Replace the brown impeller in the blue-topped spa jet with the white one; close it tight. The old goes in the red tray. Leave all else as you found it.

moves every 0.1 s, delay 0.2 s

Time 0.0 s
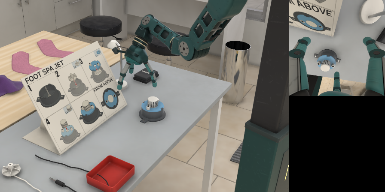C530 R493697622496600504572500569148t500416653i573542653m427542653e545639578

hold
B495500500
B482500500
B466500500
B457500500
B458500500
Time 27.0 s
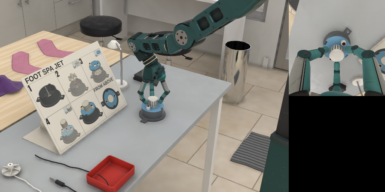C530 R511708604500600501421500561051t500467652i530517652m470517652e540622573

R500500500500555501500
R501500500500555501500
R501500501500555501500
R501501500500555501500
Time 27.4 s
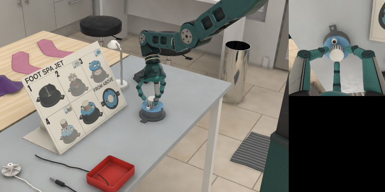C530 R511707604501600500491500600051t500467652i530517652m470517652e550629572

R500501500500555501500
R500500499500555501500
R501500499500556500500
R500500499501551500500
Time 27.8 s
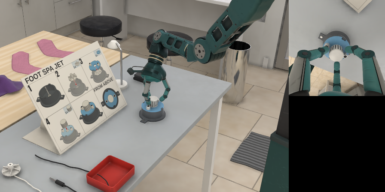C530 R511708604500600500567500574051t500467652i530517652m470517652e561640562

R500500500501542501500
R500500500501529501500
hold
R500501500500503500500
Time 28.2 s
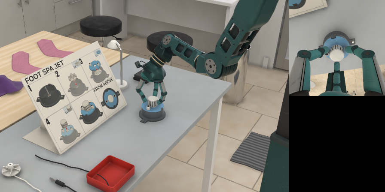C530 R511707604500600500599500514051t500467652i530517652m470517652e567646552

hold
hold
hold
hold
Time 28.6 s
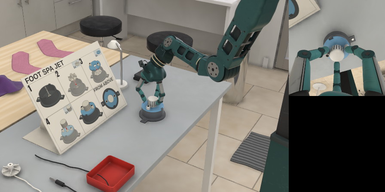C530 R511708604500600500600500508051t500467652i530517652m470517652e567646552

hold
Rt500504500i496498500m503498500
hold
R500500501i496498500m503498500
Rt500504500i496498500m503498500
Rt500504500i496498500m503498500
Ri496498500m503498500
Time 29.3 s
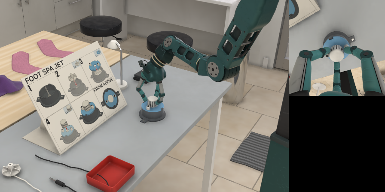C530 R511708604500600500600500508044t500471652i526515652m473515652e567646552

Rt500499500i496498500m499500500
Ri496498500
Rt500509497i489494495m511494496
Rt500520492i478487487m524486489
Rt500527487i469482479m532482481
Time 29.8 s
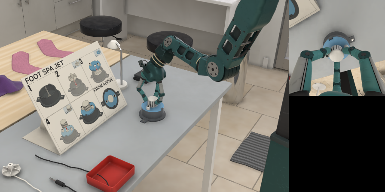C530 R511708604500600500600500508039t500472652i522513653m474515652e567646552

Rt500520491i477486486m524486487
R500499499500492500500t500517493i479488489m522488490
R500499499500479500500t500517493i479488488m522487489
R501500499500464500500t500518493i478487488
R501500500500453500500t500520491i476486486m524486487
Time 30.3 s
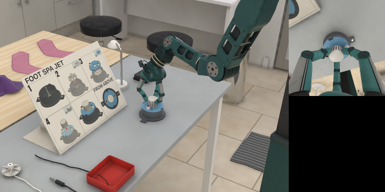C530 R511708604500600500599500517035t500474652i521512652m476514652e566645554

R501500500500447499500t500521490i475485485m526485486
R501500500500445499500t500524488i472484482m529484483
R501499500500445500500t500525488i471483481m530483482
R502499500500444500500
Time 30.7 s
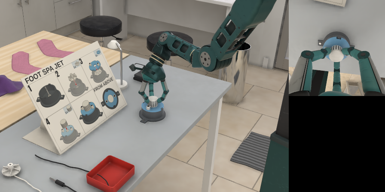C530 R511708604500600501565500576035t500474652i521512652m476514651e558637565

R502499501500444499500
R502499501500445499500
R502499501500445499500
R502499501501445499500
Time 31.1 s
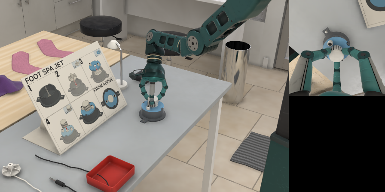C530 R511708604499600500487500599035t500474652i521512652m476514651e547626573

R502499502501445499500
R501499502501445499500
R501499502501444499500
R501499503501444500500
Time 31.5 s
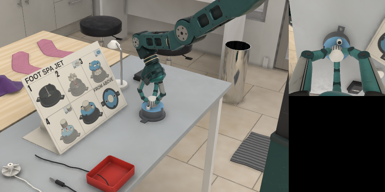C530 R511708603499600499419500559035t500474652i521512652m476514651e539623571

R501499503501445500500
R500499503502445500500
R500499503502445501500
R500499503501445501500
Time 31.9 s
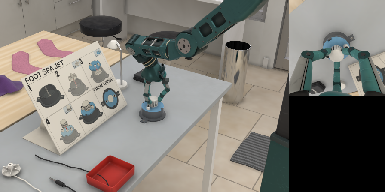C530 R511708603500600499402500480035t500474652i521512652m476514651e544634559

R499499502501444501500m531484482
R499498502501444501500m531484482
R499497502501444501500m531484482
R499497502501444501500m531484482
